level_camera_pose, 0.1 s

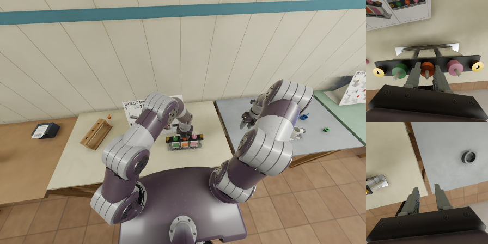R 391 649 411, -1 100 0, 100 1 3, 38. L 10 738 383, 0 100 0, 99 0 -17, 32. Base. Camera 1717, 0 82 57, 100 0 0
R598662353499600500600501503038 L503685346500600500599500483032 B500500500

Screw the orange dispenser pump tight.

L503685346500600500598500482000
